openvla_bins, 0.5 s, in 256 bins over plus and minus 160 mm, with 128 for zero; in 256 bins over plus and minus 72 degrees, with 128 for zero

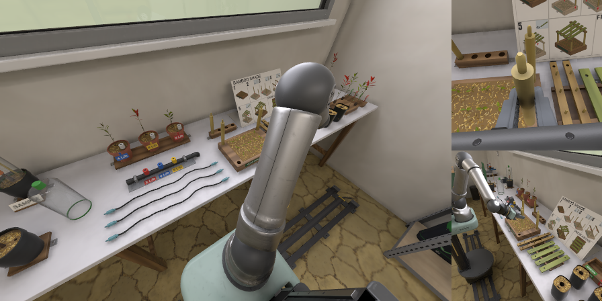R 255 -150 785, -43 -14 89, 86 -38 35, 18. Base. Camera 660, 0 -69 -73

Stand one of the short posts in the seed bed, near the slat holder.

146 163 142 128 128 129 24 128 128 128
